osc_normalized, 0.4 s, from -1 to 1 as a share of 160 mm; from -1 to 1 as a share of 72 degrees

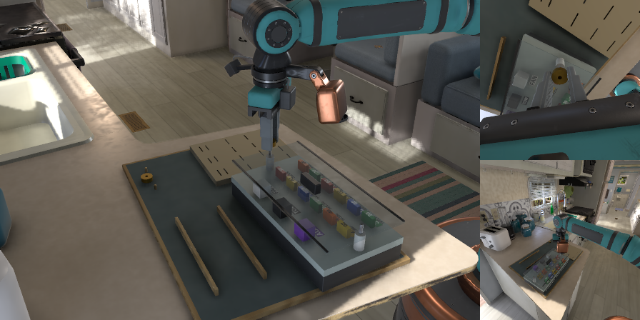R 670 -364 124, 0 0 -100, -94 -35 0, 24. Camera 1342 208 608, -61 -60 -51, -69 73 -3

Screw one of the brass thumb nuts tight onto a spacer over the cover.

[0.003, -0.002, 0.004, 0.003, -0.002, 0.227, 1.00]
